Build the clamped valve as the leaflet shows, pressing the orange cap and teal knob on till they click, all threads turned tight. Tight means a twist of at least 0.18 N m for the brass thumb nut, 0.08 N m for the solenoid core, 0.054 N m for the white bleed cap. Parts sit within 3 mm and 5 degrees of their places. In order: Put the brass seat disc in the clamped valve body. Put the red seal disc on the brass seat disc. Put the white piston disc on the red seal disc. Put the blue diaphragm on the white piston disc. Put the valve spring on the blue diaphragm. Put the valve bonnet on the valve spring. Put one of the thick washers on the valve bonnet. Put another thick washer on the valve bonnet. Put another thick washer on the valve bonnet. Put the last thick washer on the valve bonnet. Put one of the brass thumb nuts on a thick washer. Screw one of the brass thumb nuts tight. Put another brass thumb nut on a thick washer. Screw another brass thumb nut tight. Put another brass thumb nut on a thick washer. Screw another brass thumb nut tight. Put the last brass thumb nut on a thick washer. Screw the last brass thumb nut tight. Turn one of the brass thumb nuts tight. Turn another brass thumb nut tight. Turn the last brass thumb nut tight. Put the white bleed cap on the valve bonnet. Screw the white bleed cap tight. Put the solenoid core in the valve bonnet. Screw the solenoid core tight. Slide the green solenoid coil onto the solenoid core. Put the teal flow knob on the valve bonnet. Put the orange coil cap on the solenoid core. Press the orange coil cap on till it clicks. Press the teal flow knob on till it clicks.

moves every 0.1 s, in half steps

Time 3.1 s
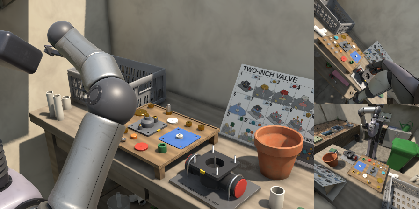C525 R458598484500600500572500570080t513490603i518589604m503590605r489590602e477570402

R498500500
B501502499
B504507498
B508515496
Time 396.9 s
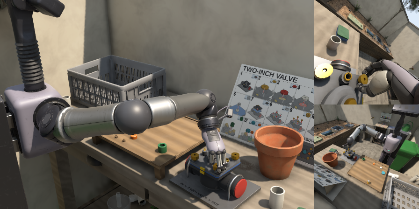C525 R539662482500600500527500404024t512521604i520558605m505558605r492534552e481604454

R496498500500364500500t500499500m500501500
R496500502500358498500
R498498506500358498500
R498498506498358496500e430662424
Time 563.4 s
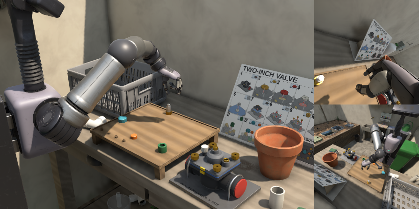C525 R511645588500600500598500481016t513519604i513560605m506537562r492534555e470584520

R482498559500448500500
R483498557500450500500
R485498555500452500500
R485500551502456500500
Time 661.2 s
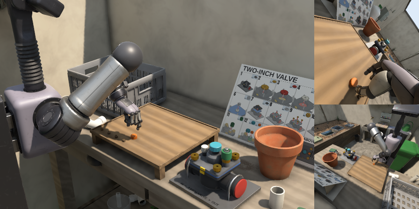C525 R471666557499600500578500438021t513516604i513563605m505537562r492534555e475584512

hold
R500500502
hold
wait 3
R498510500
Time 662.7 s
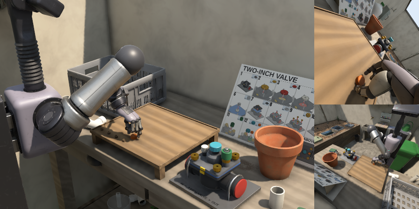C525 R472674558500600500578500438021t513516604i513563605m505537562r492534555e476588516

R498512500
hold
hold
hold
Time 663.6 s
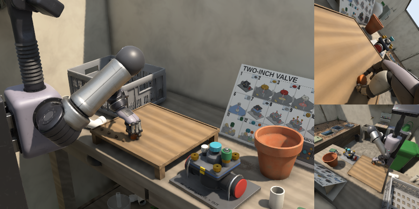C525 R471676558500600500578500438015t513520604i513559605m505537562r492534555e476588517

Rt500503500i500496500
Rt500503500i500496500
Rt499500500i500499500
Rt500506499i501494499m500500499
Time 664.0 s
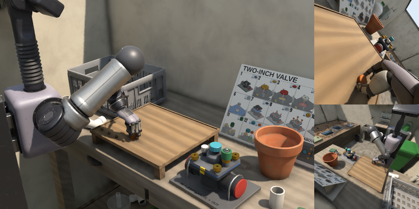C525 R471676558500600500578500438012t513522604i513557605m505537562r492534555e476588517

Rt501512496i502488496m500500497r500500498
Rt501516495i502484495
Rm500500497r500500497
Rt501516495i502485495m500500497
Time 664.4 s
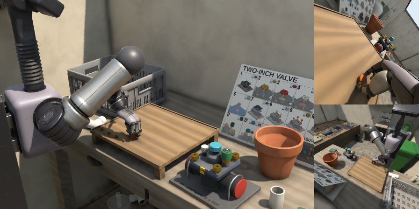C525 R471676558500600500578500438010t513523604i513555605m505537559r492534553e476588517

Rr500500498
Rm500500497r500500498
Rr500500498
hold
Rm500500498r500500498
hold
R500498502
R500494502t502515496m500501499r500501499
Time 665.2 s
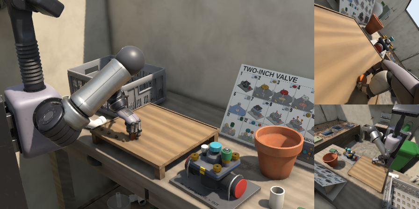C525 R471676558500600500578500438010t513523604i513555605m506537554r492534549e476588517

R500488500
R498478500
R498472500
R498462500r500501499
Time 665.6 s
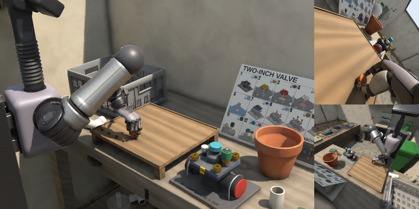C525 R472673558500600500578500438010t513523604i513555605m506538553r492535548e476587516

R498452500
R498434500
R498416500
R502392498
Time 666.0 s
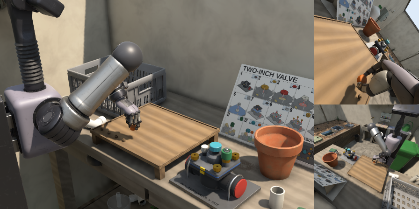C525 R472664558500600500578500438010t513523604i513555605m506538553r492536547e475583512

R509378490500496500500
R530382472500488500500
R553398449500480500500
R577432426500472500500
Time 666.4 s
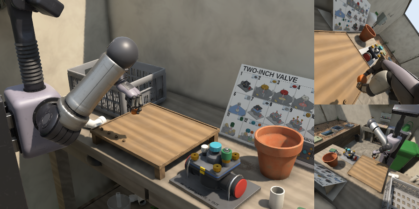C525 R475647554500600500581500442010t513523604i513555605m506538553r492536547e473577500

R593462411500468500500
R602484404500464500500
R606494402500462500500
R606498402500462498500
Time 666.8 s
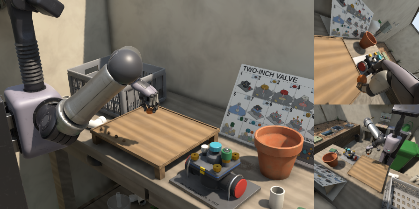C525 R491642541499600501590501457010t513523604i513555605m506538553r492536547e477581477

R606500402498462498500
R606502404498462498500
R606502404498462498500t500516495r500501500
R606500404500462498500
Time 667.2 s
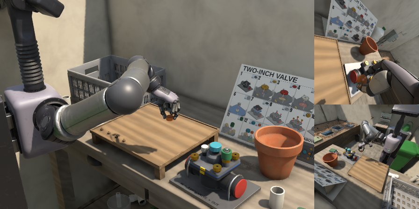C525 R508642526500600501597501476010t513523604i513555605m506538553r492536547e476593455

R604500404500462498500
R600500406498462498500
R595500412498464498500
R589500417498468498500
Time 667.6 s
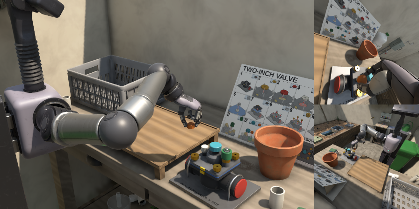C525 R524642511500600501600500496010t512523604i513555605m506538553r492537547e473608441

R583500425498470500500
R576500430498472500500
R570500436500474500500
R564502442500478498500
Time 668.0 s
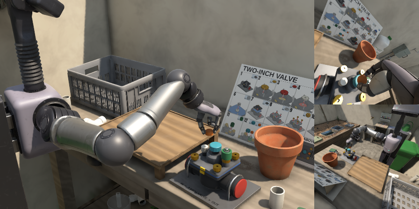C525 R537642500499600500599501512010t512523604i513555605m506538553r492537547e470616437

R555504449500480498500
R547506457500482498500
R540510464498486498500
R528518474498490498500
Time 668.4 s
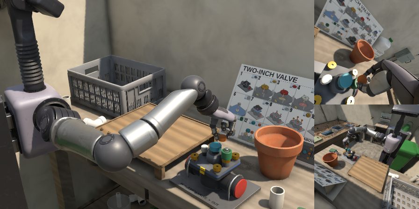C525 R545643492500600501598500522010t512523604i513555605m506538553r492537547e470618436

R517522485
R508522494
R502518498500498500500
hold
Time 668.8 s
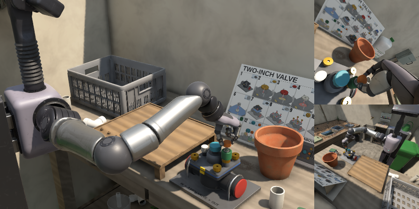C525 R547647490500600500597500524010t512523604i513555605m506538553r492537547e470619436

R498506502
Rt502516495
hold
hold
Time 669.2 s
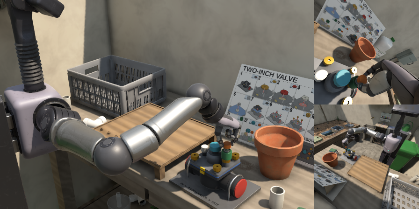C525 R547648490500600500597500525010t513523604i513555605m506538553r492537547e470620435

hold
R498500502
R498502504
R498506504
R498508504
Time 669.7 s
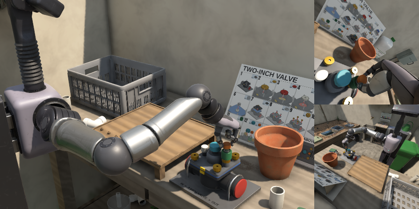C525 R547648490500600500597500525010t513523604i513555605m506538553r492537547e470620435

R498510502
R498512502
R498512502
R498512502
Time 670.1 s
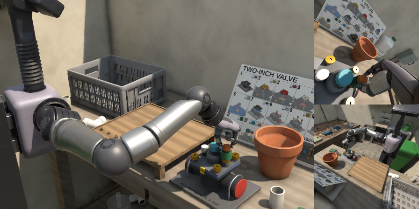C525 R547650490500600500597500525010t513523604i513555605m506538553r492537547e469621435

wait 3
Rt501508498i501492498
Rt500499500i500499500
Rt500498500i500501500
Rt500497500i500502500
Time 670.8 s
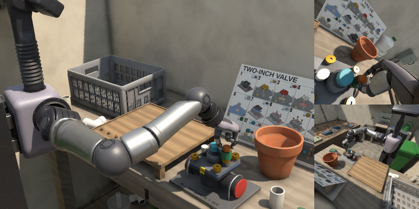C525 R547651490500600500597500525012t512522604i512557605m506538553r492537547e469621435

Rt500497500i500503500
Rt500495500i500506500m500499502r500499502
Ri500505500m500500505r500499504
Rm500500505r500499504
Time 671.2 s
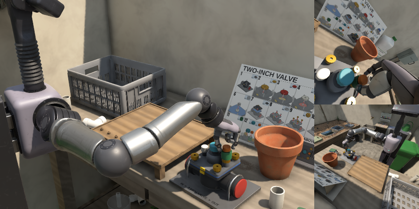C525 R547651490500600500597500525019t512518604i512562605m506537555r492536549e469621435

Rm500500505r500499505
Rm500500504r500499504
R500496502m500499504r500499504
R500488502r500499502
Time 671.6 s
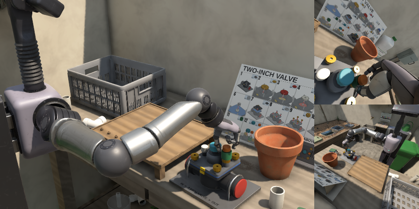C525 R547651490500600500597500525021t512516604i512563605m506537561r492534554e469621435

R498480502
R498470500
R498466500t500499500
R498464500
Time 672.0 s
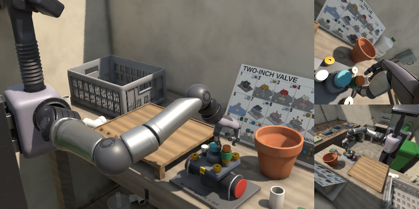C525 R547648490500600500597500525021t512516604i512563605m506536562r492534555e470620435

R498468502
hold
hold
hold
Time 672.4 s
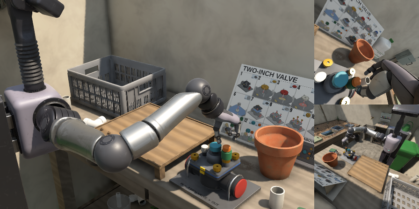C525 R547644490500600500597500525021t512516604i512563605m506536562r492534555e470618436

hold
hold
Rt504502501i500504500m500500501
Rt525514499i501517499m499502515r500499506
Rt541532488i503535494m498523538r499507528
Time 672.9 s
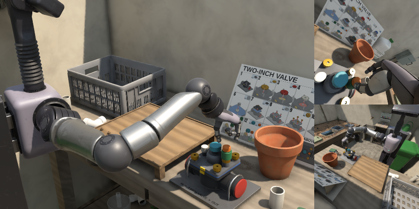C525 R547644490500600500597500525021t519518605i512568605m505536566r492533556e470618436

Rt541548473i506548481m497567537r496541545
Rt518555463i507539479m499584513r494578528
Rt492546467i507522483m500571485r495578501
Rt486527481i505508492m501535480
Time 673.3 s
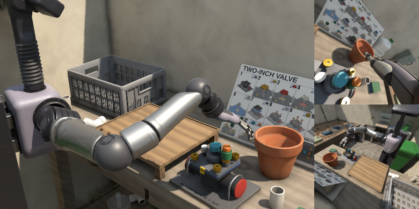C525 R547644490500600500597500525026t554581566i521618585m503622592r486609593e470618436

Rt493508494i502499501m501511491r499517488
Rt498495504i495481515m500485510r500497502
Rt496483510i492453524m499443517r502462515
Rt486472510i493432518m501416491r505426499
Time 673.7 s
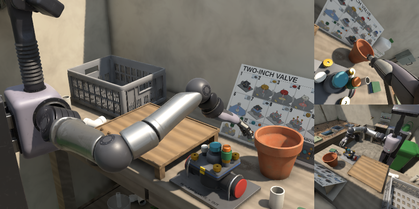C525 R547644490500600500597500525001t546576571i515589604m502590605r487594599e470618436

Rt476464503i498442507m502431466r505427468
Rt476468496i500465498m504465459r503455459
Rt483478495i501488498m502491480r501487471
Rt490487498i500497499m500498494
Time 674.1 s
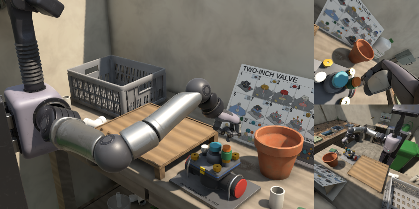C525 R547644490500600500597500525000t522541570i514544606m505537566r491534560e470618436

Rt495495498m500499497r501499495
R498498502500502498500t497498498i500496499r501500496
R498498500502506492500
R498498500503508486500
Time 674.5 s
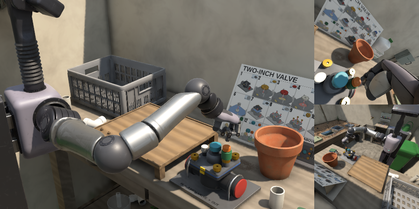C525 R547644490502600501597498523000t518538568i514541605m505536563r492534556e470619436

R496496500503512480500
R496496500503512478500
R496496500503514480500
R496498500503512482500
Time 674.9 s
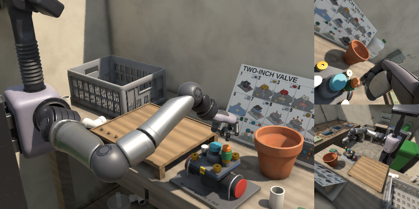C525 R547643490513599502598487517000t518538567i514540605m505536563r492534556e468623434

R496500500503510484500
R496502500503508486500
R496506500501506488500
R498510500501506490500
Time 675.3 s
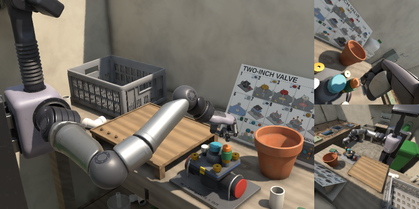C525 R547644490520598503597480512000t518538567i514540605m505536563r492534556e466627433

R498512502
R498510502
R498506502
hold
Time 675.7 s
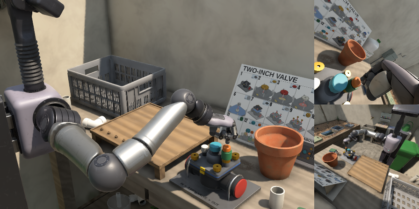C525 R547646490522598503597478511000t518538567i514540605m505536563r492534556e466629432

hold
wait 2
R500502502
R500506502
R500510502
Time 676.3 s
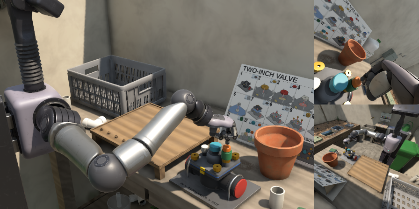C525 R547646490522598503597478511000t518538567i514540605m505536563r492534556e466629432

R498512502
R498512502
R498514502
R498514502
